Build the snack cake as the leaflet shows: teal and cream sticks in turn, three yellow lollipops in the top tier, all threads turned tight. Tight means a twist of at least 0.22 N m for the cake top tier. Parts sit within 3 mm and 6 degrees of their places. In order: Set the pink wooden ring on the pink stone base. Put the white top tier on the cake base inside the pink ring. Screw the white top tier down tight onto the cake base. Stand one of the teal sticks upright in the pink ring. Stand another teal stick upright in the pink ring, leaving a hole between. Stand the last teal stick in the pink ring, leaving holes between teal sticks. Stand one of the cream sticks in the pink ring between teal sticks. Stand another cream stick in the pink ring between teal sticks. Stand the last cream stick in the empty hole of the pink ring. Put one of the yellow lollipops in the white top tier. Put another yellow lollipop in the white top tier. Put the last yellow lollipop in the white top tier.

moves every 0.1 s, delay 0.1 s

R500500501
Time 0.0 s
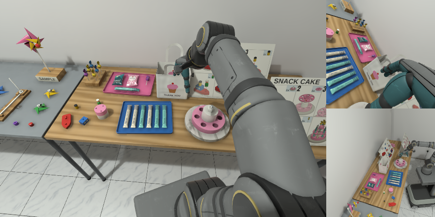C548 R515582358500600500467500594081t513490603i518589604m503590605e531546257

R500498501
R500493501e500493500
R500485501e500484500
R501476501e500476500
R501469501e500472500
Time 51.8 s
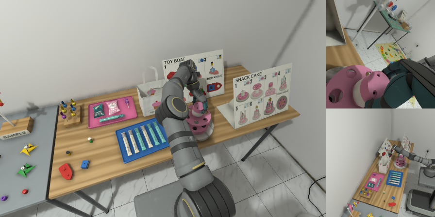C548 R545649389499600500561501421051t512508605i516572605m502571605e506594334

hold
R502499502499498499500t505518498i500488499m501494499
R502499503t501505500i500496500m500498500
R502498503499497499500t500499500i500501500m500501500
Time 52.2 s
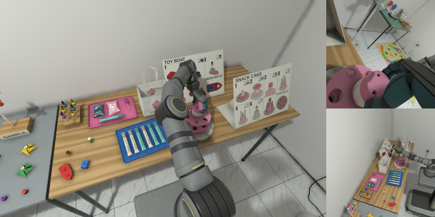C548 R545649389499600501561501421051t512508605i516572605m502571605e506593333

R501499503499494499500t500499500i500501500m500501500
R500499502499476499500t501499500i500502500m500501500
R499500501499456500500t501498500i500503500m500502500
R499499500499439500500t501493500i500506500m501505500
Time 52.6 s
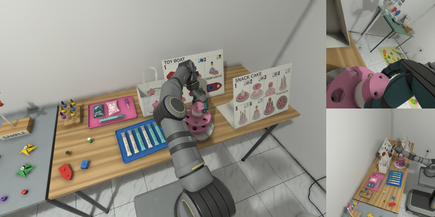C548 R546649390500600500571500429056t512506605i516575605m502574605e504593333

R499499499499431500500t500495500i501504500m502505500
R499499498499429499500t500497500i501500500m501503500
R499500498500428499500i501498500m501500500
R498500499500428499500t500501500
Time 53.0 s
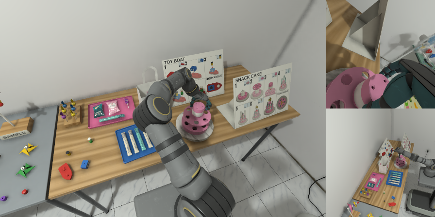C548 R546649390499600500600501494065t512501605i517578605m503578605e492581321

R498501499500428499500i501500500
R498501499500429499500i501500500
R499501499500431500500
R498499500501440500500
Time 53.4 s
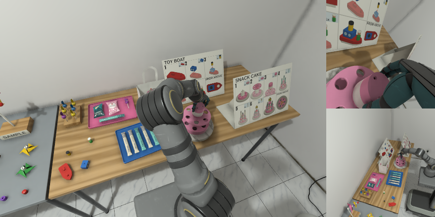C548 R546650390499600498575502566063t512501605i518577605m504578605e498564311

R499495501502450500500e576471486
R499494502503458499500
R500495502502463499500
R501495502501463500500e564498490
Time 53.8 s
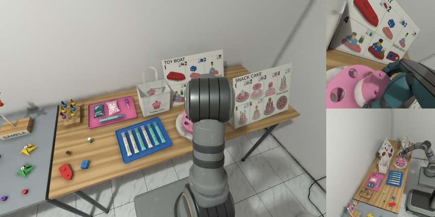C548 R545650389500600498529502596063t512501605i518577605m504578605e522553307

R500495502501461500500e560503491
R500495502501459501500e556508493
R499496503501453501500e554514497
R500496503501445502500e552522503
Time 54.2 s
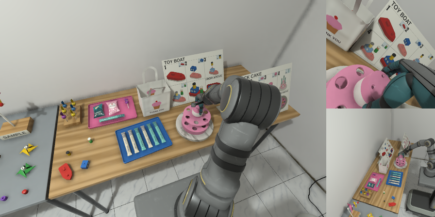C548 R545650389501600498488502599063t512501605i518577605m504578605e540553304

R500497503501436502500
R501497502501431502500
R501498501501429502500
R501499500500429502500
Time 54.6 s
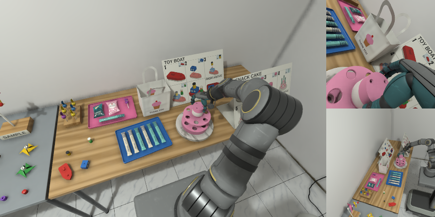C548 R545649390501600499428501569063t512501605i518577605m504578605e555560307

R502500499500429501500
R502501499500429501500
R502501499499439500500t500504500i500494500m500495500
R501501499499459500500
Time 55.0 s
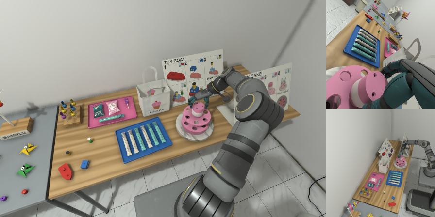C548 R545649390500600501400500498063t512501605i518577605m504577605e561575318

Rt500504500i500494500m500495500
R501500499499493500500t500504500i500499500m500495500
R501500499499499500500t500504500m500495500
Rt500499500i500498501m500500499
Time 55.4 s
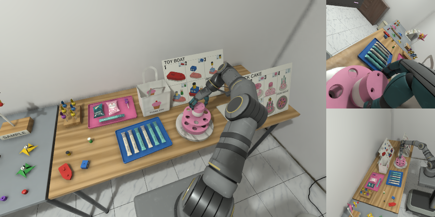C548 R545649390500600500404500473054t513506605i518574605m504572606e558584325

R501500500500511500500t501507500i500492500m500498499
R500500500500531500500t501516499i500486500m500494499
R500499500500551500500t502524497i499483498m500491499
R500499500500564500500
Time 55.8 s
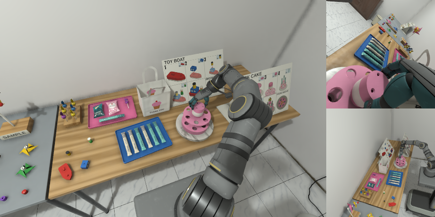C548 R545649390500600500401500490052t513507605i518572605m503571605e559581323

R500499500500569500500t502524496i499483498m500492499
R500499500500571500500
R500499500500571500500t502525496
R500499499500571500500i499485498m501494499
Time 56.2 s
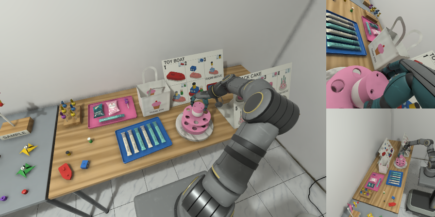C548 R545649390500600500420500560051t512506605i519570605m503569605e559566311

R500500499500567500500
R499500499500558500500
R499500500500549499500
R499500500500542499500
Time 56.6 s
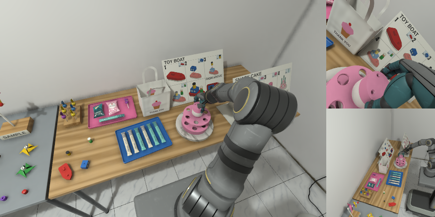C548 R546649390500600499479501598051t511506604i519570605m503569605e548555304

R498500501500539499500e444493506
R498500501500536500500
R498500501500535500500
R498500502500535500500t506525496
